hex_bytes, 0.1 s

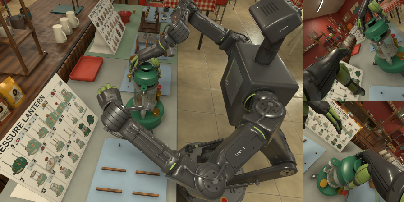R 4 535 698, -3 100 0, -99 -3 10, 96, tips 15 -11 123, 21 105 125, 4 103 125, -12 100 122, -28 96 106. L -107 564 525, -10 93 36, 28 38 -88, 96, tips 15 24 116, 21 -118 117, 4 -118 118, -12 -119 114, -28 -114 95. Base. Camera 808, 4 71 71, 100 -5 0

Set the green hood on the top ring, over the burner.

80180480B8008008001EA800800800800800800800800800800800800800800800800800800800800800000800800800800800800800800800800800800800800800800800800
